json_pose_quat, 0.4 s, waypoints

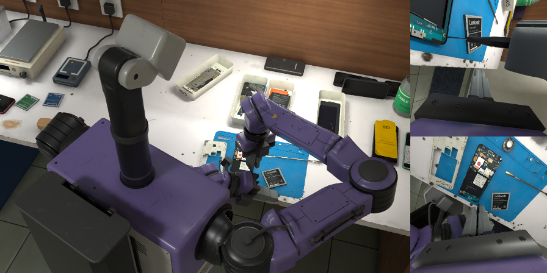R 422 -57 91, 0 0 -100, 88 -47 0, 7. L 397 -141 34, 57 -67 -47, 23 -41 88, 0. Base. Camera -346 -445 1165, 54 39 -75, 58 -81 0
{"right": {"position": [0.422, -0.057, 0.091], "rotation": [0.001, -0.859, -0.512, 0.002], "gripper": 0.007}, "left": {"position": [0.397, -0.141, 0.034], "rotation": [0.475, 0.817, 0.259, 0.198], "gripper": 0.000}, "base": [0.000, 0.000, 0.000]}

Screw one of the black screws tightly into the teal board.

{"right": {"position": [0.421, -0.056, 0.089], "rotation": [0.001, -1.000, 0.002, 0.001], "gripper": 0.000}, "left": {"position": [0.397, -0.141, 0.033]}}
